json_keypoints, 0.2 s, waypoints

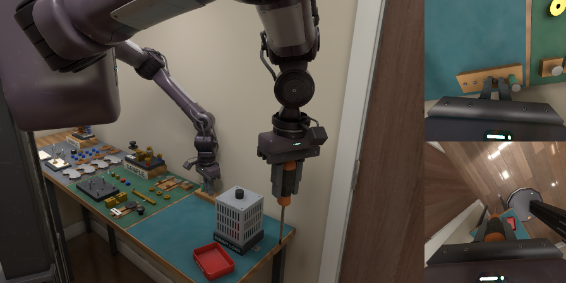R 431 -249 334, 0 0 -100, -100 -1 0, 29. L 447 291 34, 7 2 -100, -23 97 0, 14. Base. Camera 116 -721 647, 30 88 -36, 94 -33 -1
{"right": {"points": [431.4, -249.7, 453.9, 455.7, -249.0, 333.9, 406.8, -249.6, 333.9]}, "left": {"points": [438.6, 289.1, 154.0, 442.6, 307.6, 34.3, 450.5, 274.7, 34.3]}, "base": [0.0, 0.0, 0.000]}

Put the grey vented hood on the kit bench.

{"right": {"points": [431.3, -249.7, 454.2, 441.3, -249.2, 334.2, 421.0, -249.5, 334.2]}, "left": {"points": [438.9, 289.0, 179.2, 439.5, 321.0, 59.5, 453.9, 260.9, 59.4]}}
